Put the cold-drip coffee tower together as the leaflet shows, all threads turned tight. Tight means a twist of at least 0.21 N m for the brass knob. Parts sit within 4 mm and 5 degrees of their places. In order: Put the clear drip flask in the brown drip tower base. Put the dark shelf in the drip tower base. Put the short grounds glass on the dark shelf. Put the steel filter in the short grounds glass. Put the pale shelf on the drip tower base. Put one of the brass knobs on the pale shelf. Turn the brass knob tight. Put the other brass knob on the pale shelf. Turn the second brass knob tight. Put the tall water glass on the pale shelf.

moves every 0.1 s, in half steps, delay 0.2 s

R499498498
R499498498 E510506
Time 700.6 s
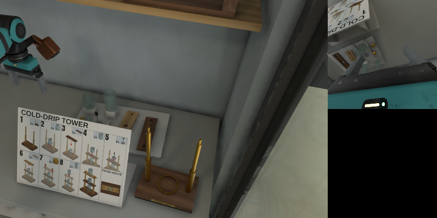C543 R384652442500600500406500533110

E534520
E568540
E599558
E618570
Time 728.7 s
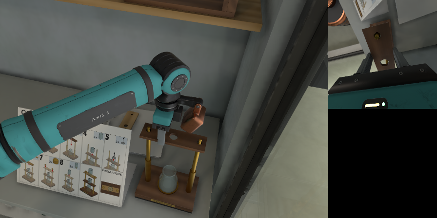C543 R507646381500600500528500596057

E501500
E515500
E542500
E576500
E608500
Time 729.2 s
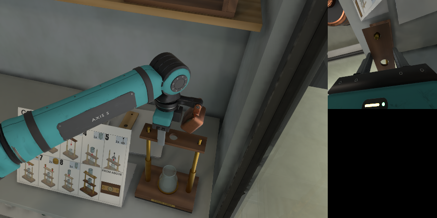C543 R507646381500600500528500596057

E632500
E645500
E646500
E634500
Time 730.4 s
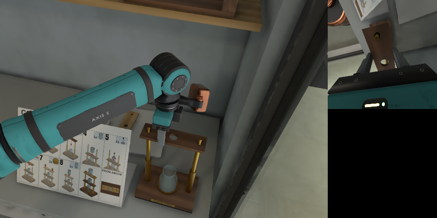C543 R507646381500600500528500596057

hold
R498516499498500501500
R498536499496500501500
R498558499494500502500
R498566499
R498572499494500500500
R498572499494500500500
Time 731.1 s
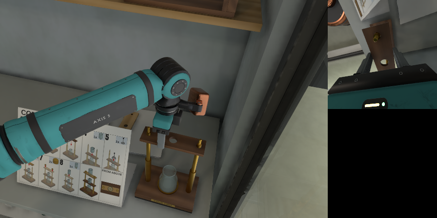C543 R507653381499600498528502596057

R498570499
R498566499
R498556499
R498546499
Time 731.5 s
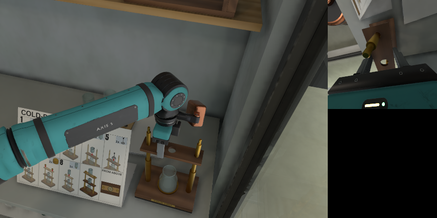C543 R507665381498600495528505596057

R498536499
R496528499
R498518499
R498506499
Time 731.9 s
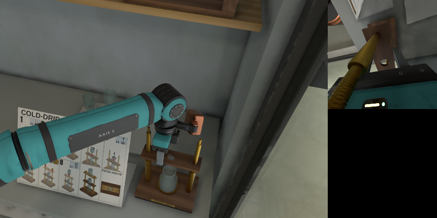C543 R507674381498600495528505596057

hold
hold
R498506499
R498514499
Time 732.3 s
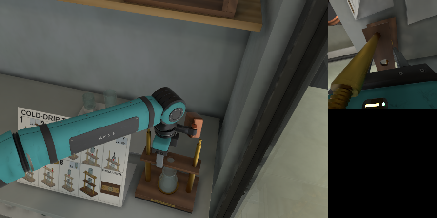C543 R507676381499600495528505596057

R498522499
R498522499
R498518499
R498512499
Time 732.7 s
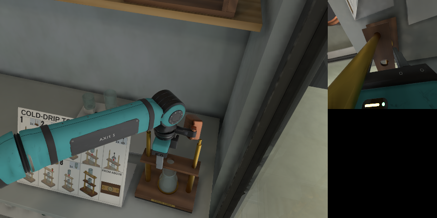C543 R507679381498600495528505596057

R498506499
hold
hold
R498498499500500500519
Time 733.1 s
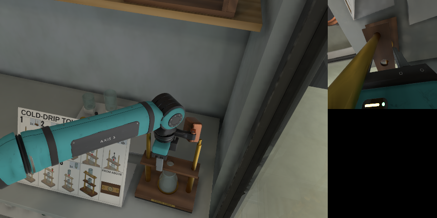C543 R507681381498600495528505596057

hold
hold
hold
hold
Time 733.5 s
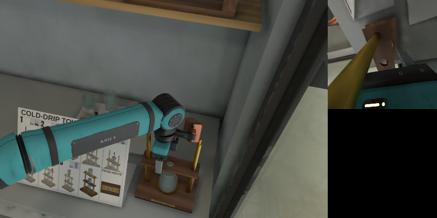C543 R507681381498600495528505596076

hold
R498476499
R498454499
R498428499
R494410500500500500516
R480394504
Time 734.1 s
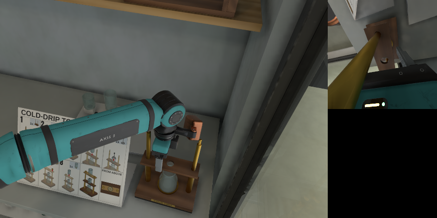C543 R507675381498600495528505596076

R464382513
R441386526502496499500
R420396538504492499500
R405418554506484498500
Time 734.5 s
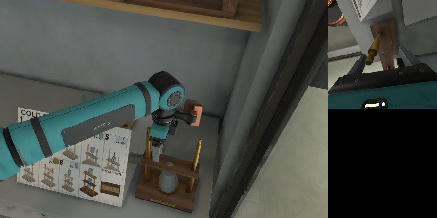C543 R502658383498600495528505596092

R400438568510478497500
R399460584512470497500
R400478592516464497500
R402496600516458496500
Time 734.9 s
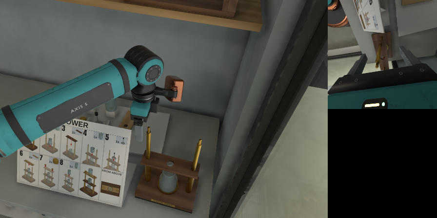C543 R487646393500600499517501599092

R405510603517454492500
R408524606518452492500
R413532607519452490500
R415538607518452490500
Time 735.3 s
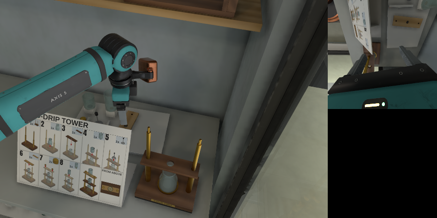C543 R471647410503600508491492599092

R417540607517452487500
R416544607517450484500
R417544608517450483500
R417548607517450483500
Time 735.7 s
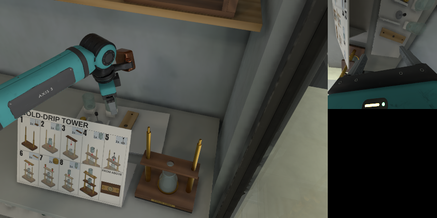C543 R457654428507598519463485592092

R419550606517450482500
R419552603517450479500
R419554602517450477500
R420556599515452476500
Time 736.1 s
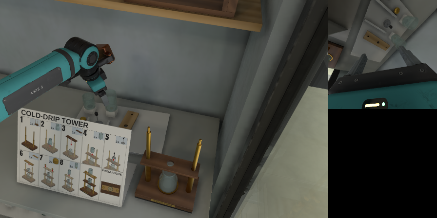C543 R444662446510595530437483576092

R422562600515452474500
R422564599516452474500
R423568595514452472500
R432576588513456473500
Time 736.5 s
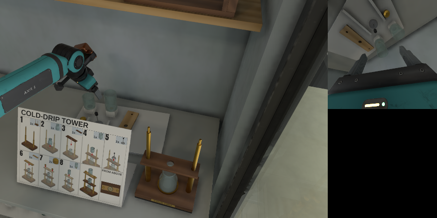C543 R431672463514590540416489554092

R443584576512462477500
R465578554508474484500
R480560533505486491500
R495538513
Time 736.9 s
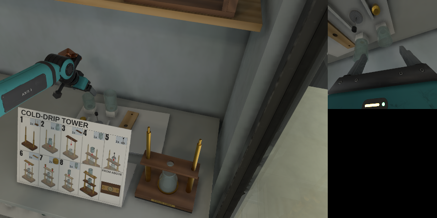C543 R421685477516586549406499533092

hold
hold
hold
hold
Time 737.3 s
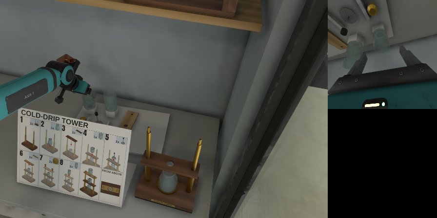C543 R420690478516585550405500531092

hold
hold
R501498498
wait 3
E498500
E484500
E458500
E425500
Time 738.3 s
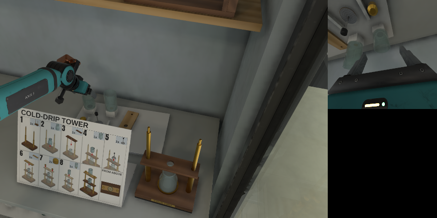C543 R420690478516585550405500531092

E393500
E368500
E355500
E354500
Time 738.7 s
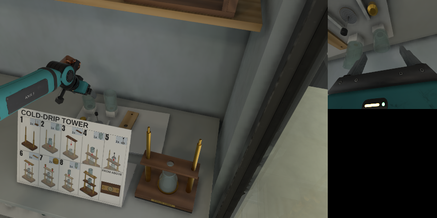C543 R420690478516585550405500531092

E365500
E388500
E420500
hold
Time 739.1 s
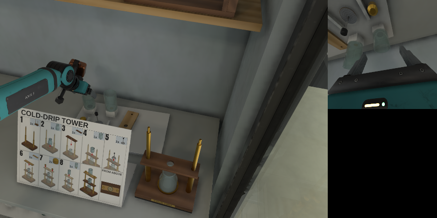C543 R420690478516585550405500531092

hold
hold
hold
hold
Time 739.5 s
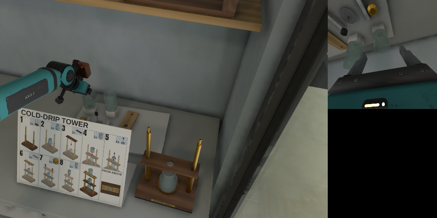C543 R420690478516585550405500531092

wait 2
R501514504
R504532511
R506550519
R507558521
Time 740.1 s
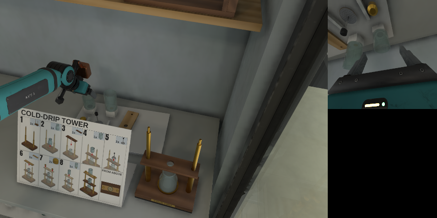C543 R421692479516585550405500531092

R506554519
R505544515
R504530513
R503524510
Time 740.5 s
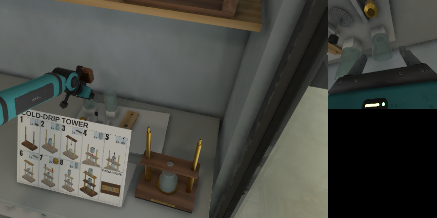C543 R422701483516585550405500531092

hold
hold
hold
R499498498
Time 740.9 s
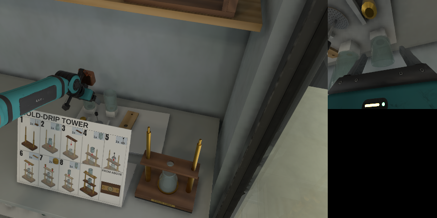C543 R422705484516585550405500531092

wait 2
R499498498502500499460
R499496498502500499460
R499496498500500500460
R499498498500500500477
hold
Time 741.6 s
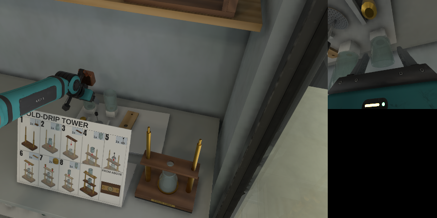C543 R422705484517585551405500531059

hold
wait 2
R499478498
R501454497
R503426491
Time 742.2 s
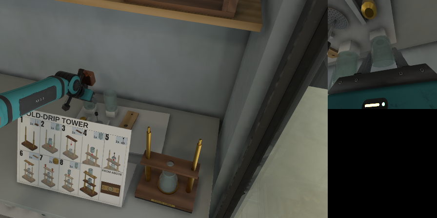C543 R422705484516585551405500531055

R509412476
R524408450500502500500
R540410424500504500500
R556414408500506500500
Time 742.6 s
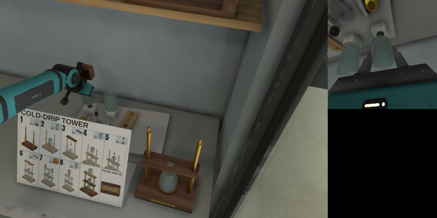C543 R424692481517585550405500531055

R566422402500508500500
R576430402498508501500
R581434401498508501500
R588440403499508498500
